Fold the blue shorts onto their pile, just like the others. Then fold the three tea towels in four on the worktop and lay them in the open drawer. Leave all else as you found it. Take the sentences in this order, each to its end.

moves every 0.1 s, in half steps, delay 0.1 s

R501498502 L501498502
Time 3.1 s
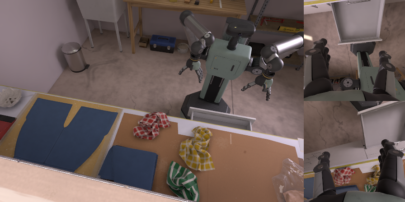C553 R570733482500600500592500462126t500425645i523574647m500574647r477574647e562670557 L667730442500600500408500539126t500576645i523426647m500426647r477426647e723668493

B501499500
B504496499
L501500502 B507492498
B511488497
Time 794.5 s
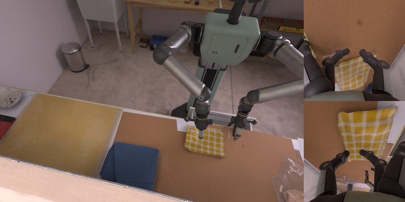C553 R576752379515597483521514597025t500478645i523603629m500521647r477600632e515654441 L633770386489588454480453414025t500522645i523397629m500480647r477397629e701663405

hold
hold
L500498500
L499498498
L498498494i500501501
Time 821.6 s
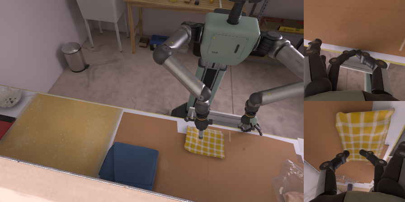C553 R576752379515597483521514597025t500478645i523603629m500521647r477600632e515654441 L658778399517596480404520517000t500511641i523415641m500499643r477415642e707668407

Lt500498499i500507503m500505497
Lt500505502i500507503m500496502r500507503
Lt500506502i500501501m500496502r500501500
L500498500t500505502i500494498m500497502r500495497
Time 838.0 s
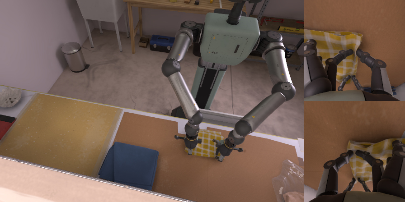C553 R563775365513599492522505597011t500486644i523594635m500514646r477595635e527670433 L600775356486599498479495402013t500516644i523405635m500486646r477406636e666678402

R501494504t500494500i500505496 L501492504t500503500m500497500r500495497
hold
R501496502 Lm500501500r500499499
L501498502
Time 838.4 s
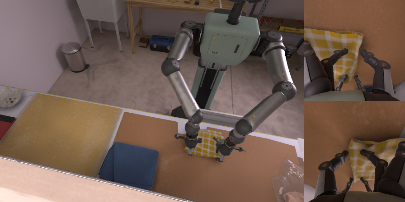C553 R563774365513599492522506597029t500476645i523602629m500523647r477602629e527669434 L600774356485599498479495402031t500525645i523398629m500476647r477398629e666678402

hold
hold
R501490502502500499500 L501488502502500499500
R500480500504500499500 L501478502504500499500
R499472496506500498500 L499472498506500498500
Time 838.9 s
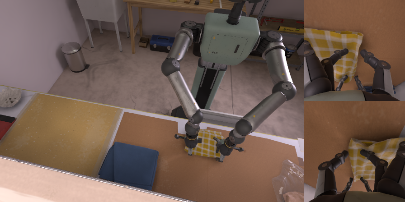C553 R563773365513599492522505597030t500476645i523602629m500523647r477602629e527669433 L600773356486599498479495402030t500525645i523398629m500477646r477398629e666677402

R498472494508500500500 L501472496508500498500
R498478492510500499500 L499478490508500498500
R497484488510500497500 L499486490510500497500
R494490485512500499500 L501496489513498496500e409504523
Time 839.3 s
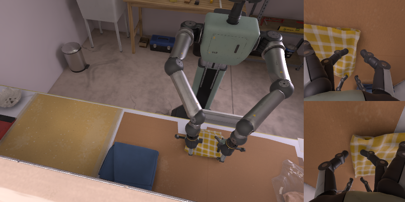C553 R562768363514599499522498598030t500475645i523602629m500523647r477602629e534667431 L600768354487599504478502402030t500525645i523398629m500477646r477398629e657674403

R495490483510500499500 L497492484512498499500e389512535
R497492484508500498500 L495492483506498500500e399522538
R497492488506500498500 L496490487504500499500
R501494496 L499488496
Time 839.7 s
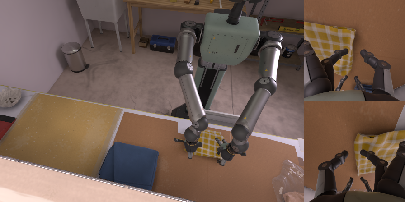C553 R561766358516598507522490597030t500475645i523602629m500523647r477602629e548671428 L599767350488599512480510403030t500525645i523398629m500477646r477398629e637678410

L501490504
hold
hold
hold
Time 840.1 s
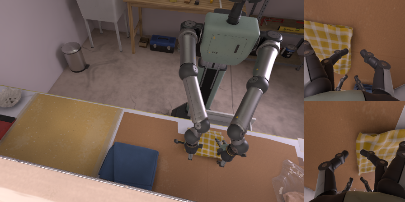C553 R561766358516598507521490597030t500475645i523602629m500523647r477602629e550672428 L598766349489599513479510403030t500525645i523398629m500477646r477398629e636678410

hold
R500498508 L505498509
R501498510 L506498513
hold
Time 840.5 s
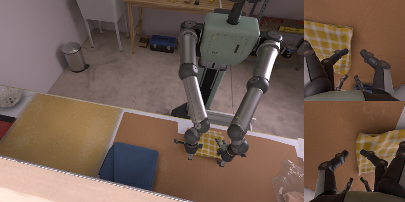C553 R561766358516598507522490597030t500475645i523602629m500523647r477602629e549672428 L599766349489599513479510403030t500525645i523398629m500477646r477398629e636678410

R500498508
hold
hold
R500504506 L505502509
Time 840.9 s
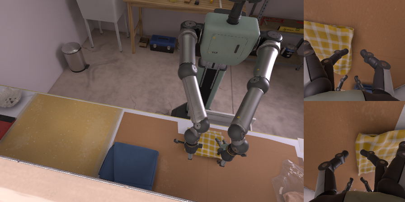C553 R561766358516598507522490597030t500475645i523602629m500523647r477602629e548671428 L599766350489599513479510403030t500525645i523398629m500477646r477398629e637678410

R500508508 L505508511
R503514510500498500500 L504512513500498500500e511502495
R503516510500496500500 L505514515500496500500
R503518510 L506516515
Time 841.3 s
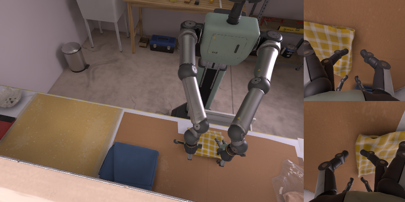C553 R561769358516598507521489597030t500475645i523602629m500523647r477602629e549672428 L599768351489599513480511403030t500525645i523398629m500477646r477398629e638678410

R503518510 L506520515500498500500e511508495
R501518510 L504518513e513504496
R501518512 L506516513
R501516512 L503514512
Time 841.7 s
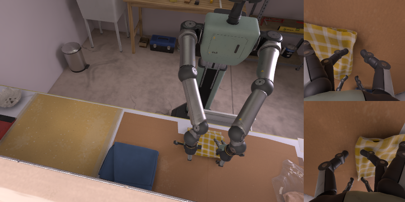C553 R561773359516598507520490597030t500475645i523602629m500523647r477602629e549675428 L600773352489599513481511402030t500525645i523398629m500477646r477398629e641678408

R501510510 L503510510
R500504508
hold
R502498508500498500500
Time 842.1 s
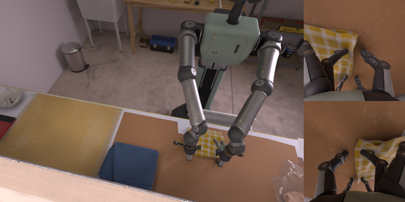C553 R561775360516598507520490597029t500476645i523602629m500523647r477602629e549677428 L600775353489599513481511402030t500525645i523398629m500477646r477398629e642680408

hold
hold
R500498506
L505498509
R500500508 L505500511
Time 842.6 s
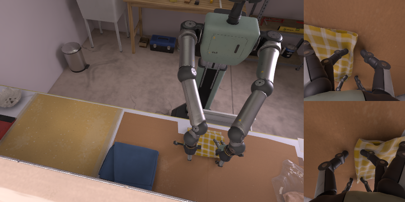C553 R562775360516598508519490598030t500476645i523602629m500523647r477602629e549677428 L600775353489599513481511402030t500525645i523398629m500477646r477398629e642680408

R501500510 L506500513
R501502512 L505500517
R501502512 L505500515
R501504512t500500501 L505500511
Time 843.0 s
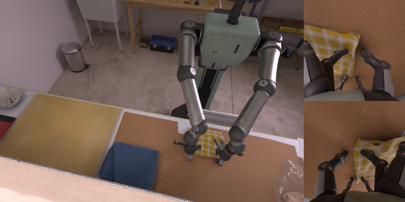C553 R562775360516599507519490598030t500475645i523602629m500523647r477602629e547676428 L600776354489599513481511402030t500525645i523398629m500477646r477398629e645679407

hold
hold
L502498506
hold
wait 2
